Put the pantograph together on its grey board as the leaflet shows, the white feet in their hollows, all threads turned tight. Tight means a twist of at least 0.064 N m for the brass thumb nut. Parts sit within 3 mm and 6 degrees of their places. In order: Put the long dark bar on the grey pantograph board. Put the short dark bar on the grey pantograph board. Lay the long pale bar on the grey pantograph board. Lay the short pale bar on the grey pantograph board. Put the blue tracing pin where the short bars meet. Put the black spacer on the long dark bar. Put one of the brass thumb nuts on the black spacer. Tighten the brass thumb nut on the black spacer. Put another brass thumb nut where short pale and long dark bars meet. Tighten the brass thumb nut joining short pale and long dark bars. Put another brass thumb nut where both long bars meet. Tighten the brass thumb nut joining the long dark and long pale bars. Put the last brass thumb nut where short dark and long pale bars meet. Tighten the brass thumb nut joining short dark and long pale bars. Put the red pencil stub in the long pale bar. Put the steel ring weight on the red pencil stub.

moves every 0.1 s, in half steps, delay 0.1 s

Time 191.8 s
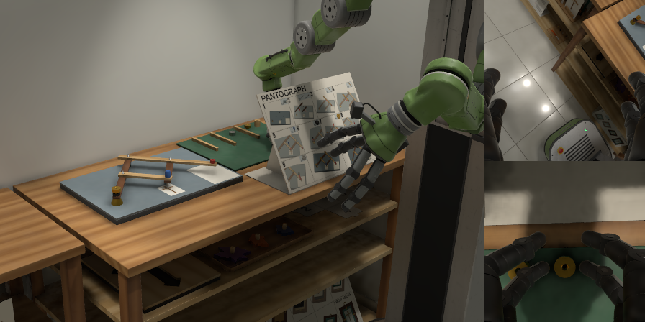C522 R539695769528591469425500433035t518474646i518525646m482525646r482475647e552597730 L542621538435573521496469595126t518574647i518426647m482426647r482574647e623602584

Rt500504500i500496500m500496500r500505500
hold
Rt500504500i500496500m500495500r500506500
Rt500504500i500496500m500495500
Ri500496500m500495500r500506499
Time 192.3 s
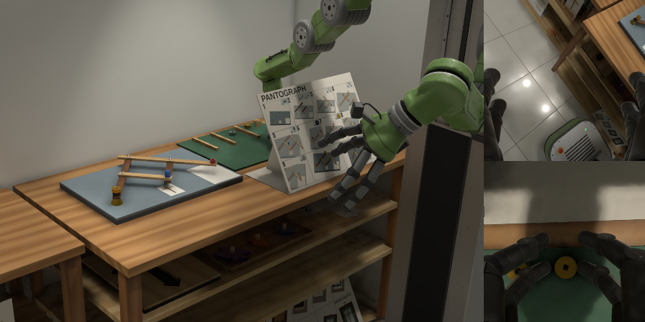C522 R539695769528591469425501433026t518479646i518521646m482521647r482477647e551597731 L542621538435573521497469595126t518574647i518426647m482426647r482574647e623602584

Rt500504500i500496500m500495500r500507499
Rt500504500i500496500m500495500
Ri500496500m500495500
Rt500504501i500496501m500500499r500502500
Rt500504500i500496500m500500499r500502499
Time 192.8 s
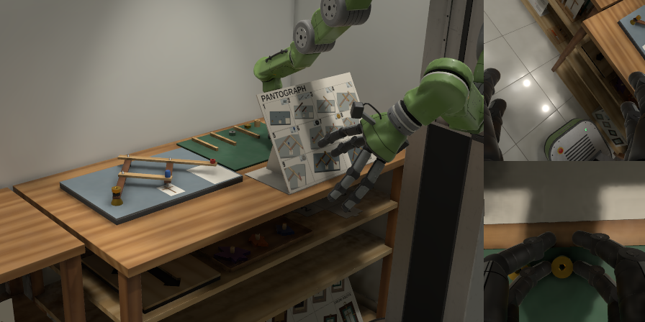C522 R539695769528591469425501433014t518485646i518515646m482516647r482478647e551597730 L542621538435573521496469595126t518574647i518426647m482426647r482574647e623602584

Rt500504500i500495500
Rt500505500i500494500
Rt500504500i500495500m500501500r500501500
Rt500504500i500495500
Rt500505500i500495500
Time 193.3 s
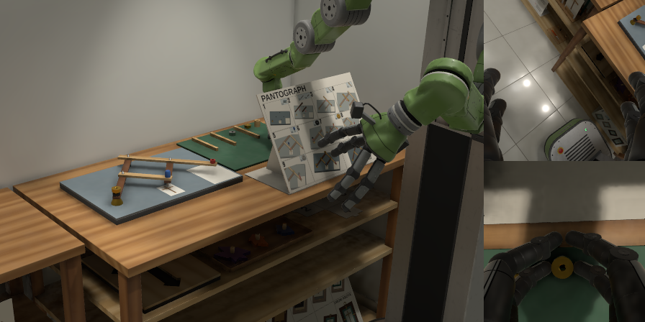C522 R539695769528591469425501433001t518491646i518508647m482517646r482477647e551597730 L542621538435573521496469595126t518574647i518426647m482426647r482574647e623602584

Rt500502499i500497498m500497499r500504499
Rt500506497i500490495m500489497r500512497
Ri500490494m500489496r500512496
Rt500501499i500497498m500497499r500506498
hold
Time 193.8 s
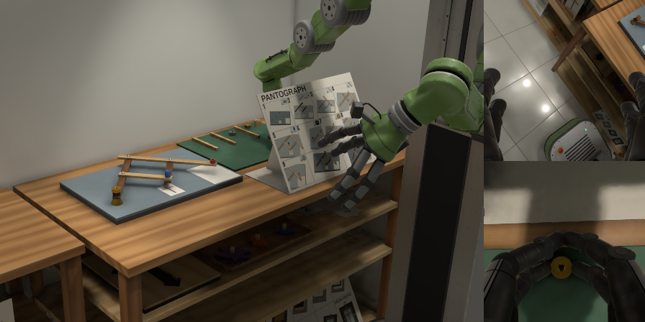C522 R539695769528591469425501433000t518494646i518506646m482515646r482478646e551597730 L542621538435573521496469595126t518574647i518426647m482426647r482574647e623602584

Ri500497499
hold
hold
Rr500506499
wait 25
R502498498
R502490498
R502478498
R500454498
